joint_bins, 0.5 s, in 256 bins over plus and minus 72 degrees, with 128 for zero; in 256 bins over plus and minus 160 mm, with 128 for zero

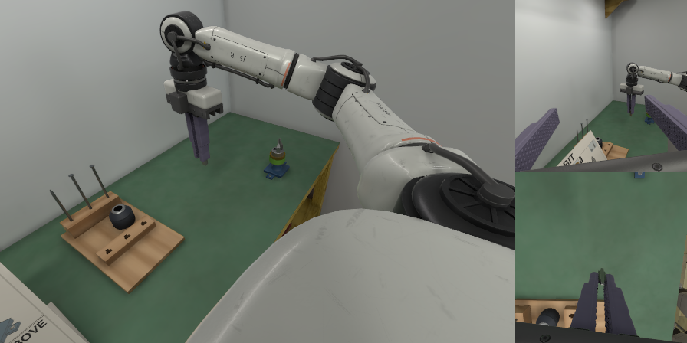R joints 88 62 -72 83 -93 105 118, 495 -420 178, 1 1 -100, -99 13 -1, 10. L joints 38 48 20 128 -69 74 3, 381 177 472, 45 -89 -7, -88 -46 11, 128. Torso joints 372. Base. Head -58 38. Camera 116 -73 514, 42 -66 -62, -85 -53 0

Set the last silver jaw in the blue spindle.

128 145 132 106 122 130 175 0 128 128 128 128 128 128 128 255 128 128 128 128 128 128
